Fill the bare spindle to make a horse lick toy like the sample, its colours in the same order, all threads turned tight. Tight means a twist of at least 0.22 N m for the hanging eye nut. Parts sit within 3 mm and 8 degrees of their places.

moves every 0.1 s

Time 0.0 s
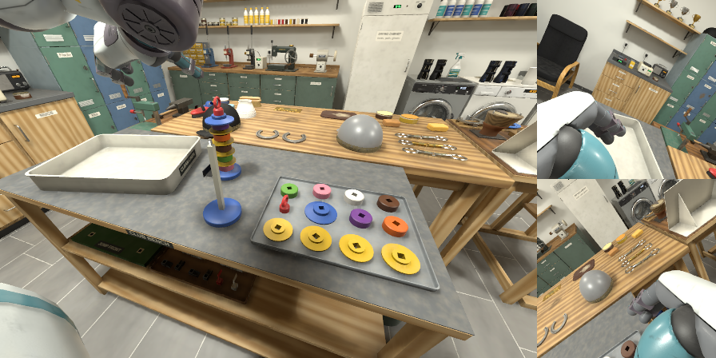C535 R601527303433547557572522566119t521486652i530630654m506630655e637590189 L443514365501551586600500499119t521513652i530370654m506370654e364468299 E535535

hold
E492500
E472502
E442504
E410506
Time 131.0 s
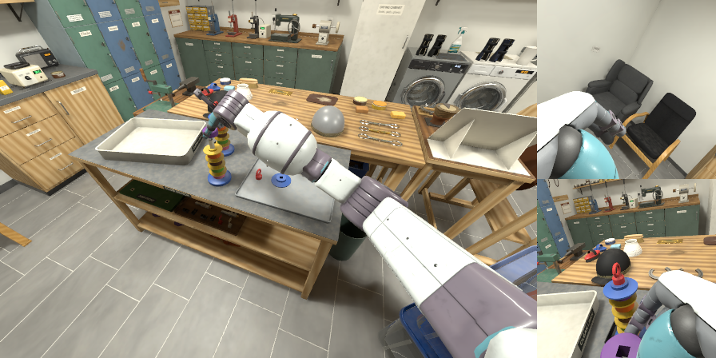C545 R443604425438576519529501596034t522519653i522591654m509556578e560599326 L370517332449551569580500560119t521514652i530370654m506370654e363454225 E498545

R496506501
R498509501
R499511500
R500512500
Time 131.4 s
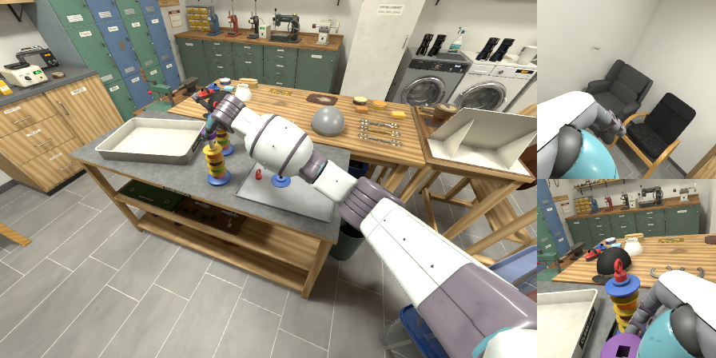C545 R441607425437576519529500596034t522519653i522591654m509556578e559600326 L370517332449551569580500560119t521514652i530370654m506370654e362454225 E498545

R500513500
R500513500
R500514499
R500517499
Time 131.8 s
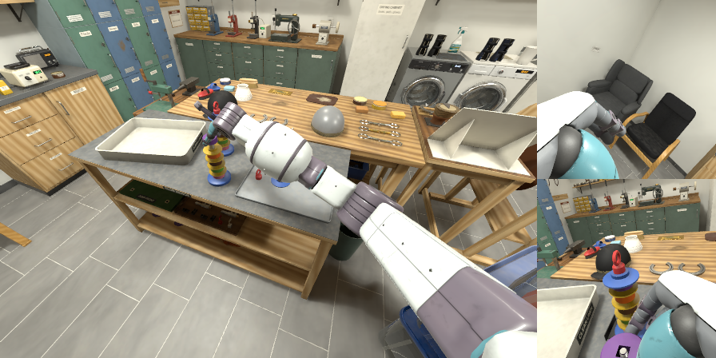C545 R441613425438576519529500596034t522519653i522591654m509556578e559603324 L370517332449551569580500560119t521514652i530370654m506370654e362454225 E498545

R500519500e502506496
R500517500
R501511500
R501505500
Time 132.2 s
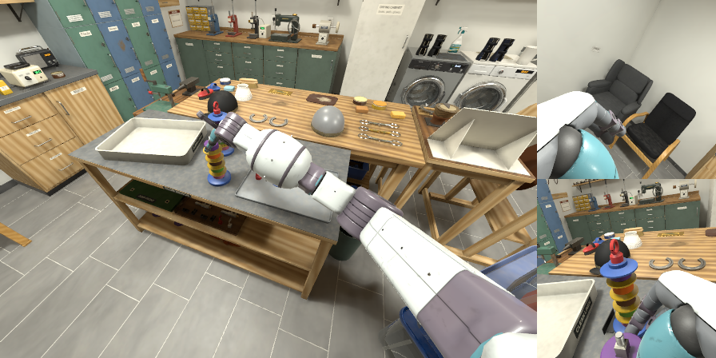C545 R441620425437576519529500596034t522519653i522591654m509556578e559605323 L370517332449551569580500560119t521514652i530370654m506370654e362454225 E498545

hold
hold
hold
Rt501512499i501489499 L497511500500498493500
Rt500504500i500496500 L494522500501497486500
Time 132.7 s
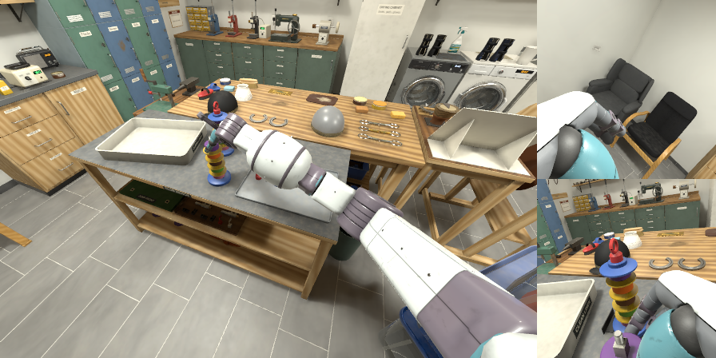C545 R441620425437576519529500596034t522519653i522591654m509556578e559605323 L370517332449552569580499560119t521514652i530370654m506370654e361456225 E498545

R500499500t500499500i500501500 L492528501502496482500
R501497499 L493528501502496482500
R508491498t500499500 L497526501502496482500
R516482496i500501500 L500525501502497482500
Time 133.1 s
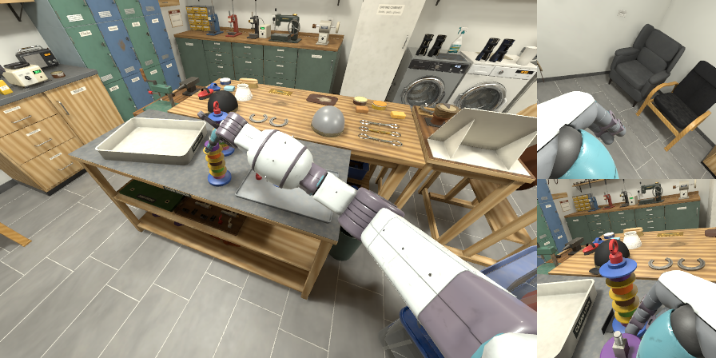C545 R443619424438576519529500596037t522517653i522593655m509556578e561605322 L368531332461563567572475565119t521514652i530370654m506370654e351467224 E498545

R526473493t500497500i500502500e524491502 L502524500501496483500
R532471491t500494500i500508500m500499504e531491500 L502523501501496483500
R540484493t500492500i500511500m500500507e536496495 L503522502502496483500
R545502494i500510500m500501508e540504489 L504523503502496483500
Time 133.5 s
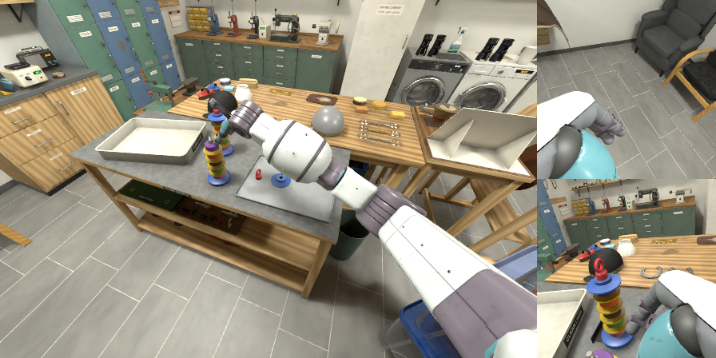C545 R453609422437575520530499596042t522514653i522598655m509555581e573603322 L369540333473569567561459567119t521514652i530370654m506370654e342478223 E498545

R547518496500501500500t499497500m500500508e540510483 L505522503502495483500
R547526498500502500500m500499506e538512480 L506519504502495483500
R547530498m500499505e537512478 L508518504502495483500
R547531498499501500500e536511477 L509518504502495483500
